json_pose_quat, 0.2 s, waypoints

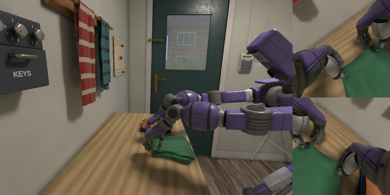R 752 -69 43, -6 4 -100, 99 11 -6, 28, tips 15 26 125, 21 68 125, 4 68 125, -12 69 122. L 752 61 44, -7 -10 -99, -99 15 6, 28, tips 15 -25 124, 21 -69 125, 4 -69 125, -13 -69 122. Base. Camera 757 766 449, 6 -98 -21, -100 -6 2
{"right": {"position": [0.752, -0.069, 0.043], "rotation": [0.037, -0.665, -0.746, 0.004], "gripper": 0.028, "thumb": [0.015, 0.026, 0.125], "index": [0.021, 0.068, 0.125], "middle": [0.004, 0.068, 0.125], "ring": [-0.012, 0.069, 0.122]}, "left": {"position": [0.752, 0.061, 0.044], "rotation": [0.058, 0.653, -0.755, 0.013], "gripper": 0.028, "thumb": [0.015, -0.025, 0.124], "index": [0.021, -0.069, 0.125], "middle": [0.004, -0.069, 0.125], "ring": [-0.013, -0.069, 0.122]}, "base": [0.000, 0.000, 0.000]}

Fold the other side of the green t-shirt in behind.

{"right": {"position": [0.752, -0.069, 0.048], "gripper": 0.036, "thumb": [0.015, 0.021, 0.125], "index": [0.021, 0.073, 0.125], "middle": [0.004, 0.073, 0.125], "ring": [-0.012, 0.073, 0.122]}, "left": {"position": [0.752, 0.061, 0.049], "gripper": 0.036, "thumb": [0.015, -0.021, 0.124], "index": [0.021, -0.072, 0.125], "middle": [0.004, -0.072, 0.125], "ring": [-0.013, -0.073, 0.122]}}
